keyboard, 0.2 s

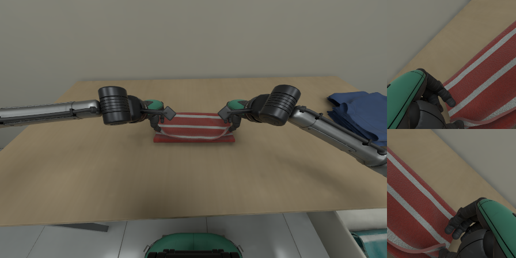R 131 344 325, -3 99 11, -17 -11 98, 23, tips 15 28 124, 21 66 125, 4 66 125, -12 66 121, -27 68 109. L -122 345 327, 2 99 12, -15 12 -98, 12, tips 15 -28 124, 15 -66 125, 7 -43 74, -10 -40 66, -21 -39 59. Base. Head 0 35. Camera 1198, 0 75 66, 100 0 0

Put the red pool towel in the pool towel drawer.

R> r2 k1 l1 z9 thumb 0 -3 0 index 0 2 0 middle 0 3 0 ring 0 3 0 little 0 3 0 L> d1 r2 s1 k1 z6 thumb 0 3 0 index 0 -3 0
